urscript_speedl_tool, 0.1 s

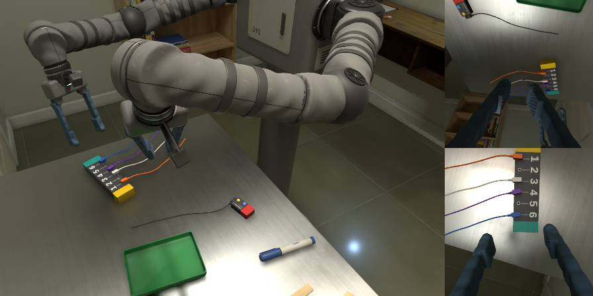R -369 593 776, 24 94 -23, -57 -6 -82, 70. L -121 446 539, -11 88 45, -95 5 -32, 24. Camera 700, 0 64 77, 100 0 0

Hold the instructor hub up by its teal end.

speedl(in_tool([-0.022, 0.019, 0.104, -0.03, -0.04, 0.11]), a=5) # right
rq_move(111) # right
speedl(in_tool([0.027, 0.002, -0.002, -0.10, 1.67, 0.85]), a=5) # left
rq_move(206) # left
